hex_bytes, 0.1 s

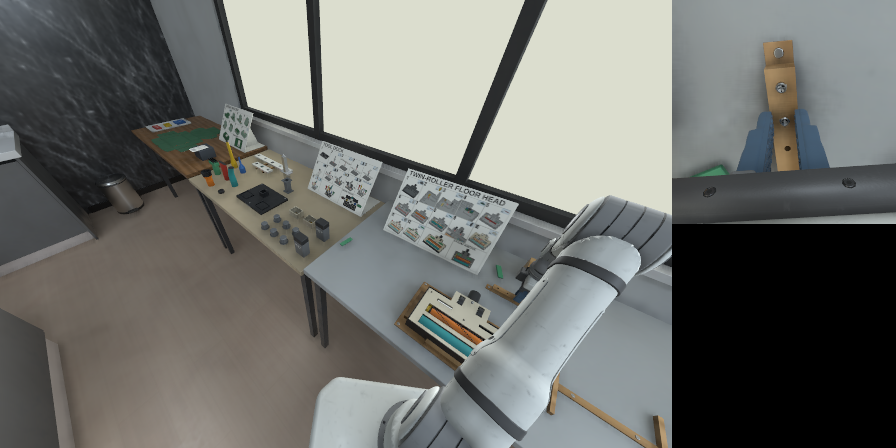R 635 702 417, 1 100 0, -67 0 -74, 18. Base. Camera 735, 0 66 75, 100 0 0

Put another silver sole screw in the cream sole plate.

80080080080A7F67F2D65800800800
